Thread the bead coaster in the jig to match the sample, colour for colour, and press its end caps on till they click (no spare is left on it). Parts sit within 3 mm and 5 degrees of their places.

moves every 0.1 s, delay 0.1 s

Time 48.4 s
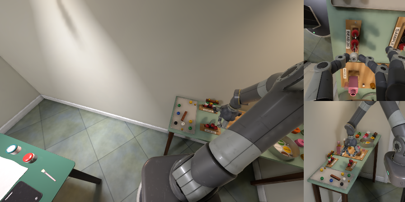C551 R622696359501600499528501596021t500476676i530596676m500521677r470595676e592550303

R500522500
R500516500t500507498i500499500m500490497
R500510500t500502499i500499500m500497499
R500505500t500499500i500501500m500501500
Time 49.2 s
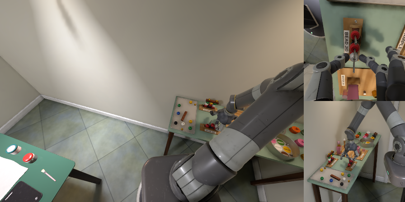C551 R622706359501600499528501596026t500474676i530596676m500523678r470595676e596556308

R500499500i500514492m500502500r500514492
R500492500i500521487m500502500r500517491e500496494
R499483500i500520487r500517490
R497468500500502500500i500514490r500515490
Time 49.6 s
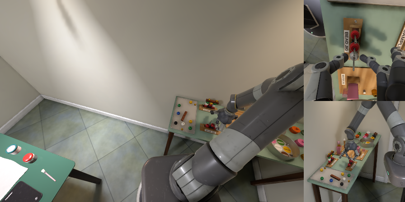C551 R622704359501600499528501596032t500471676i530611668m500526678r470608669e596555307

R492458501500504500500i500510492r500513490
R474462504500508500500r500510492
R454475508500512501500i500504496
R443489511500513501500
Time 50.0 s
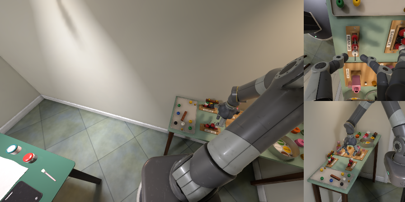C551 R614688360501600500537500593033t500470676i530623659m500527678r470623659e587545302

R440498511499513500500
R440505510500513500500r500501499e475494514
R441510510500512501500
R443516509500512501500
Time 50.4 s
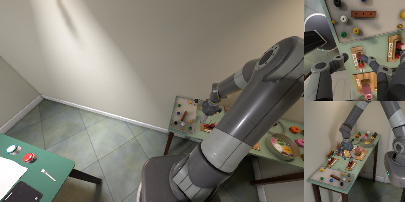C551 R588688364501600500555500583033t500470676i530624657m500527678r470624657e574540306

R445521510500513501500
R452527508501512501500
R463531506501510500500
R479527503500507500500
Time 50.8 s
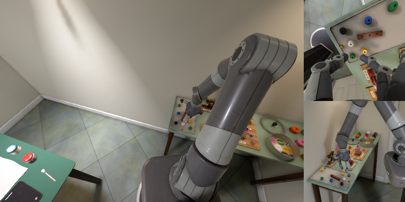C551 R566698368500600500569500572033t500470676i530624657m500527678r470624657e564542318

R492519502
R499509500501501501500
hold
hold
